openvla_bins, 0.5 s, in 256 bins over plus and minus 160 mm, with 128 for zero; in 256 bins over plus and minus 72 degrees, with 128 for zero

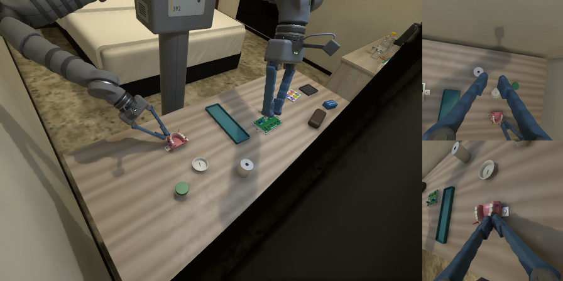R -179 -23 728, 59 58 56, -63 77 -13, 1. L 160 -80 508, -9 90 43, -74 22 -63, 22. Camera 609, 16 -64 -75

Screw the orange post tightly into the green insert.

122 123 122 128 128 128 0 128 128 128 128 128 128 45
